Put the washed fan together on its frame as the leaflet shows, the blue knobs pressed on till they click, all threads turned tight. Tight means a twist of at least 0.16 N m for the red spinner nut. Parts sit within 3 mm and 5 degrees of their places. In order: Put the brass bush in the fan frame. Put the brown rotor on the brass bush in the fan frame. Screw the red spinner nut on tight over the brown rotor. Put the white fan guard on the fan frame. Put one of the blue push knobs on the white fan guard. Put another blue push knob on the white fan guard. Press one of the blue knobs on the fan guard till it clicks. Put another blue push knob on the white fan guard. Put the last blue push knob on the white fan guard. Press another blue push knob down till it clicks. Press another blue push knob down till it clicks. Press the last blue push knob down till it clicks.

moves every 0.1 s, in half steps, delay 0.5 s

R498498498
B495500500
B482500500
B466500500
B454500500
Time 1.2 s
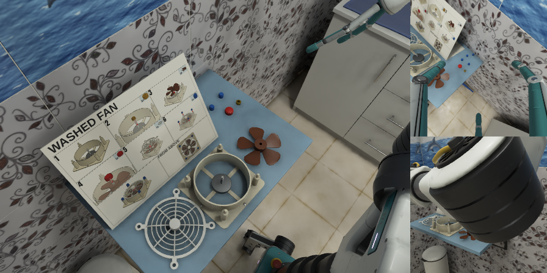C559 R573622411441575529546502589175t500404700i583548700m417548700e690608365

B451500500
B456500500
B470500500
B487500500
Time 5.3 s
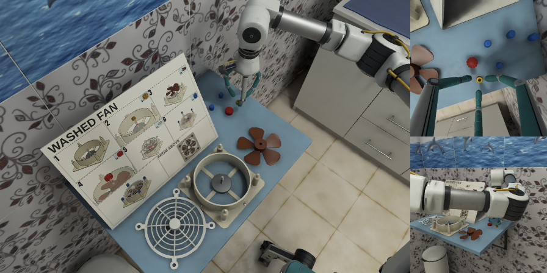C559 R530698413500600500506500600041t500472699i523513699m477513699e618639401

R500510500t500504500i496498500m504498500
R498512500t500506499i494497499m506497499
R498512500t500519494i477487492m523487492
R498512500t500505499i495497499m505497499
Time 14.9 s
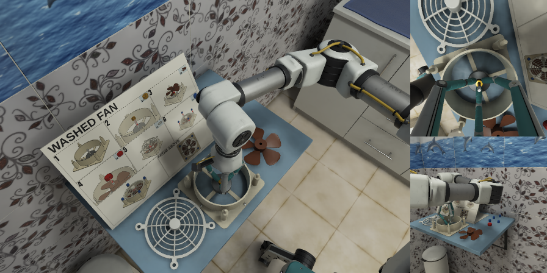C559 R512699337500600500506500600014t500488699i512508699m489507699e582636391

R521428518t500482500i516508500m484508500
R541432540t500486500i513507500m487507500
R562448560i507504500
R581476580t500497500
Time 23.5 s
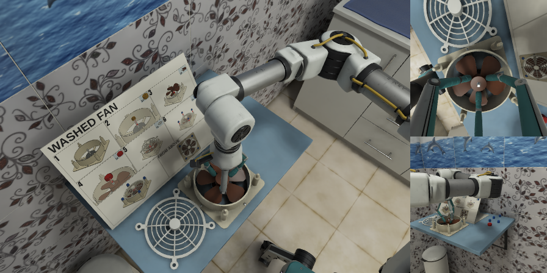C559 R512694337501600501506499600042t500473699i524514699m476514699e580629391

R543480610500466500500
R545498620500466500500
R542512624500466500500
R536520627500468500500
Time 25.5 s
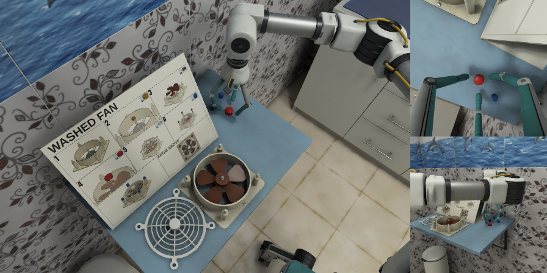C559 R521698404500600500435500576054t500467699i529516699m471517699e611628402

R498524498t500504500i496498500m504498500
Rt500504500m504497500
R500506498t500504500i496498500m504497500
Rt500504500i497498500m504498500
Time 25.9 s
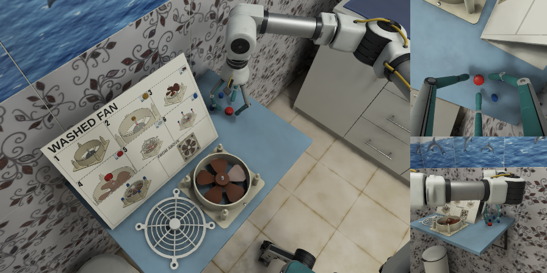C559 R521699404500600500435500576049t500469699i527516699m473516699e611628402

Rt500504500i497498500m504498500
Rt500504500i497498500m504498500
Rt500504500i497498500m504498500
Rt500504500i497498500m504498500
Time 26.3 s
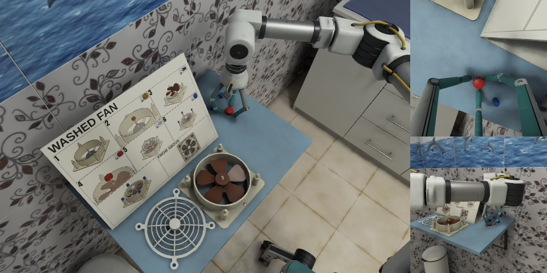C559 R521703404500600500435500576038t500475699i523513699m478513699e610630402

Rt500500501i496498500m500499500
Rt500502499i497498499m504497499
Rt500507497i491495497m510494496
R501490496500498500500t500512496i488493496m515493495
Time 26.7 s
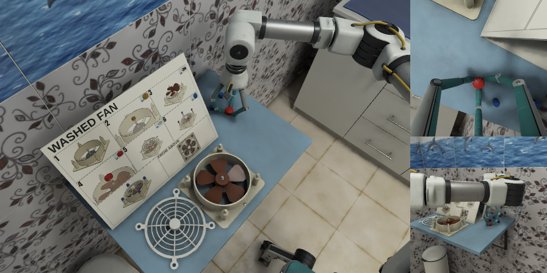C559 R521703404500600500435500576029t500480699i519511699m483510699e611630402

R501474492500494500500t500508498i491494497m511494496e500484502
R502454476500488500500i490494496
R506438448500482500500
R508436414500478500500t500508498
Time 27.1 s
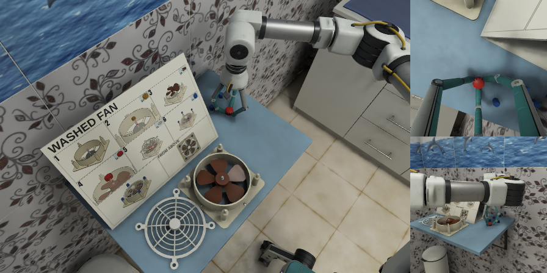C559 R521703404500600500435500576026t500480700i517510699m483509700e611630402

R509442386500476500500
R510452368500476500500
R510462359500476500500
R502470356500476500500
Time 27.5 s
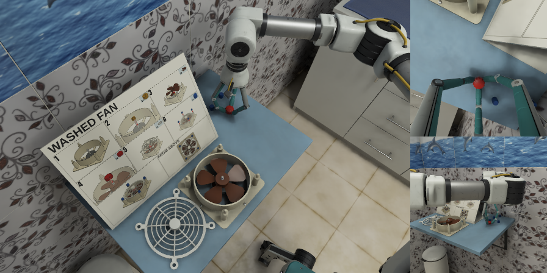C559 R521699402500600500432500573025t500482699i517510699m484509699e611628402

R488474355498476498500
R474476357498476498500
R461476359498476498500
R456482366500476500500
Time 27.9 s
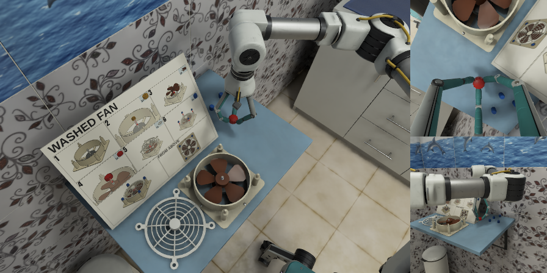C559 R523690384499600500423499564024t500482699i517510699m484509699e610625402

R456490374500476500500
R464502396498478500500
R475516426498482500500
R487520459498488502500
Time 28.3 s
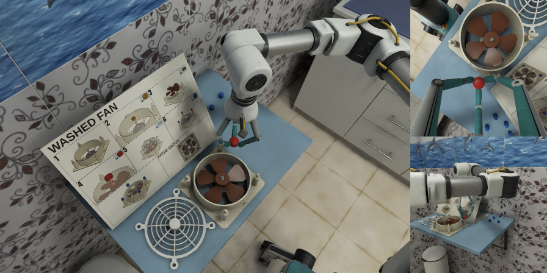C559 R521686361500600500415500552024t500482699i517510699m484509699e601624400

R495516481
hold
hold
hold
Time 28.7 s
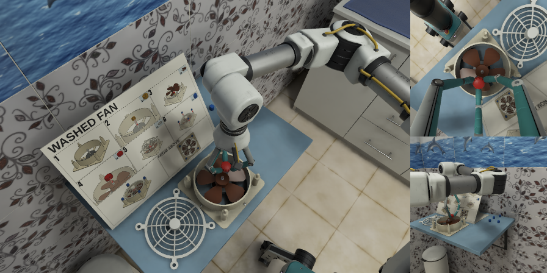C559 R514684343500600500409500542024t500482699i517510699m484509699e585624394

hold
hold
R500500498
R500504498
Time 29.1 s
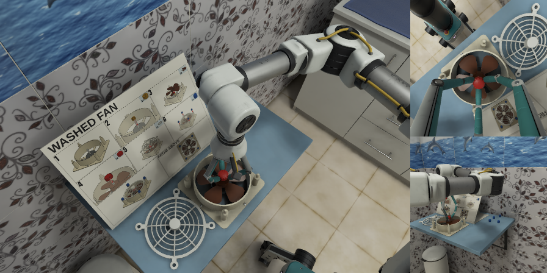C559 R512687338500600499407500537024t500482699i517510699m484509699e581626392

R500508498
R501510496
R501510496
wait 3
R501498496500502500500i491493497m512494496
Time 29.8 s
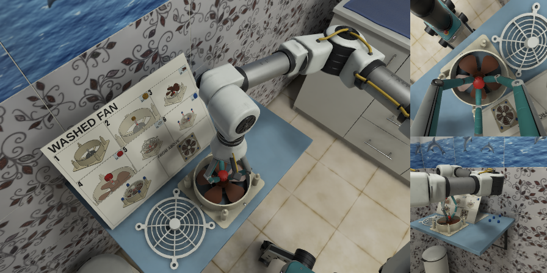C559 R512688338500600499407500537024t500482699i517510699m484509699e582626392

R501500496500516500500t500509497i489492496m513493495
R501500496500536500500m514492495
R501498496500572500500t500510497i488492496e506498503
R501498496500606500500t500511496i485492495m515490494
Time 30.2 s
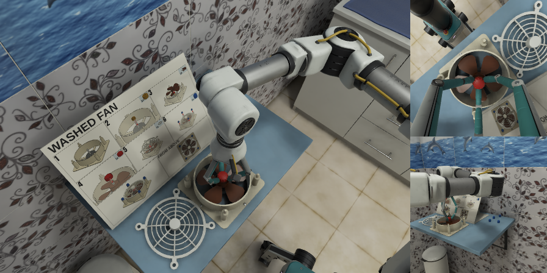C559 R512690338500600499407500537024t500482699i517510699m484509699e582627392

R501498496500630500500t500512496i484491494m517489493
R501498496500640500500
R499498496500644500500m516489494
R499498496500644500500
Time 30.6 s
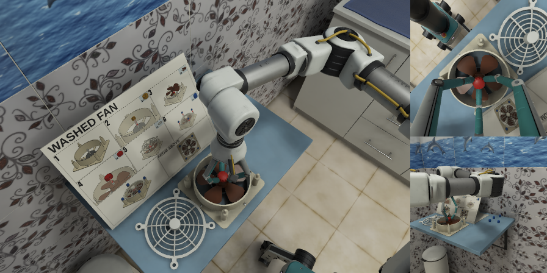C559 R512690338500600499412500548024t500482699i517509699m485510699e582627392

R499498496500644500500
R499498496500644500500
R499498496500646500500
R499498496500646500500i483492495
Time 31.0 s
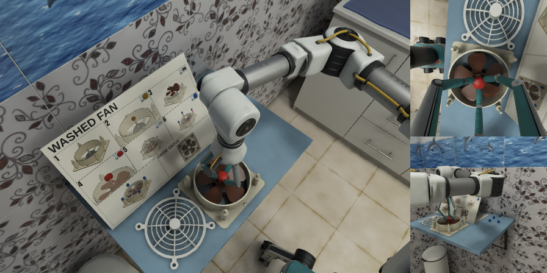C559 R512690337499600499465500594024t500482698i517509699m485510699e582627392

R498498498500646500500
R498500498500644500500
R500500498500644500500e502504500
R500498498500644500500
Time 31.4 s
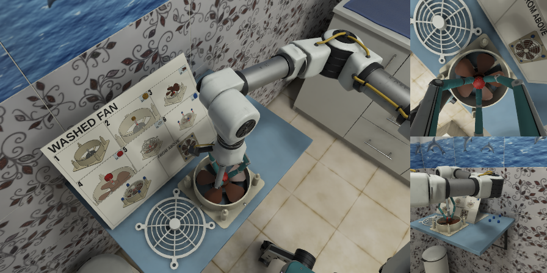C559 R512690337499600500545500589024t500482698i517509699m485510699e581629392

R500498498500644500500
R500498498500646500500
R500500498500646500500
R500500498500646500500
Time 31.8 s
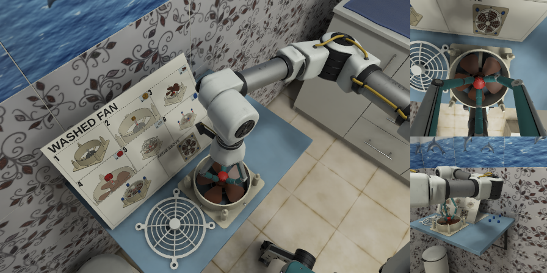C559 R512690337500600500596500526024t500482698i517510699m485510699e581630391

R500498498500644498500
R500498498500644498500e502506500
R502498498500644500500e505486505
R502498498500644500500
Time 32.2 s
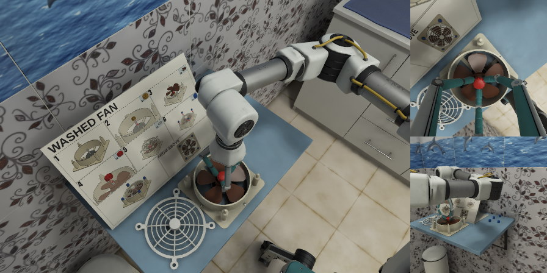C559 R512690337500600500585500447024t500482698i517510699m485509699e580631391

R502498498500644500500
R502500498500638500500
R502500498500600500500
hold
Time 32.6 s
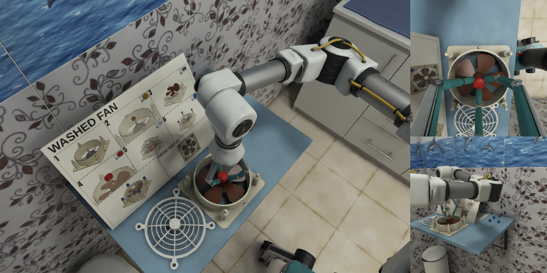C559 R512690337501600500518500402024t500482698i517510699m485509699e580633391

hold
R501498496
hold
hold
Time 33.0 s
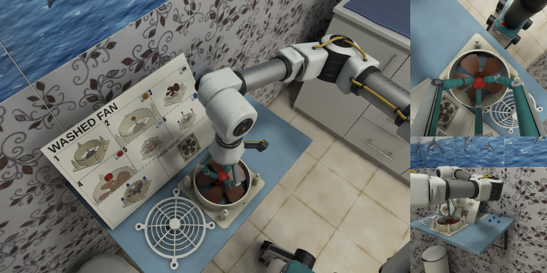C559 R512690338500600499441500419024t500482698i517510699m485509699e581632391

R501498496500492500500t500506498i492496497m508494497
R501498494500478500500t500501500i500500501m500500501
R501498494500438500500t500499500i501500500m499501500
R501500496502396500500t500499500i502501500m499501500e502486502
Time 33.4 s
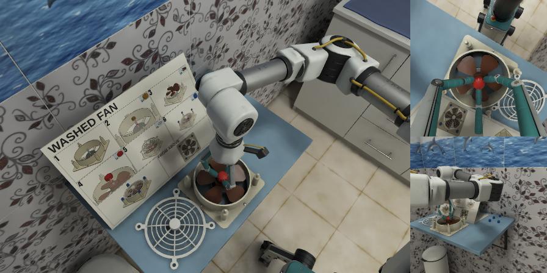C559 R512690338500600499430500428024t500482698i517510699m485509699e581632391

R501500496502364500500t500498499i502501499m500502499
R500498498502350500500t500498500i503502500m499502500
R501496496500346500500t500498500i502501500m499502500
R500498498500344500500
R500498498500346500500t500498500i501500500m498501500
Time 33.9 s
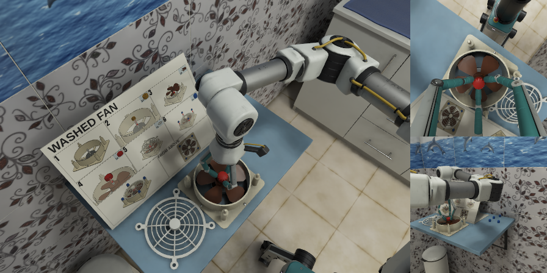C559 R512690337500600499439500420027t500481699i517511700m482509700e581632391

R500498498500346500500t500498501
R501498496500346500500m498500500
R501498496500344500500i501500501m499500500
R501498496500344500500
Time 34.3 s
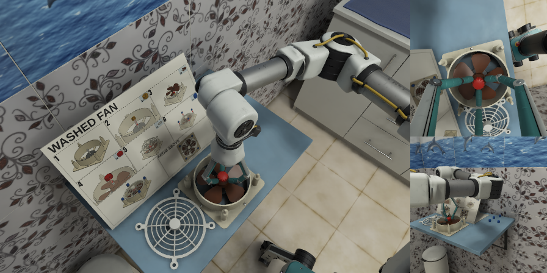C559 R512690337500600500516500401032t500478699i520512699m481511699e581630392

R500498498500344500500
R500498498500346500500t500499500
R500498498500346500500
R500498498500346500500
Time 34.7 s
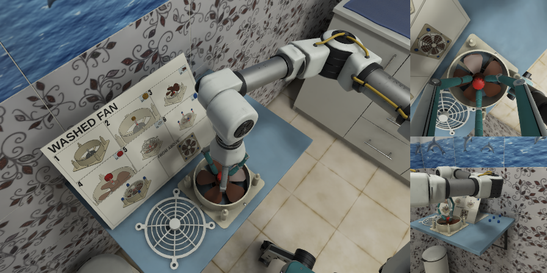C559 R512690337500600500586500450035t500476699i521512699m479512700e581629392

R501498496500344500500
R501498496500344500500e507488505
R500496498500344500500
R500496498500346500500
